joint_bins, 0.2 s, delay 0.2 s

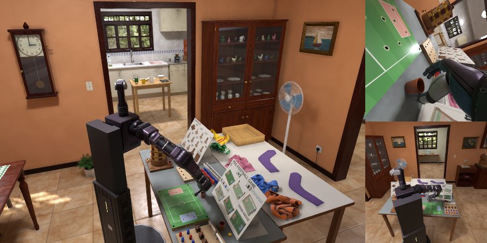R joints 4 76 -61 70 7 40 18, 319 -437 50, 38 -2 -93, 45 88 16, 46, tips 12 10 105, 20 68 105, 5 69 105, -8 34 55, -18 33 50. Torso joints 789. Base. Camera -797 -1216 1127, 70 60 -38, 64 -76 -2

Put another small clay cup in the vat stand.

128 125 128 124 127 129 128 104 128 130 128 128 125 128 128 125 128 128 128 128 128 128 128 128 128 128 128
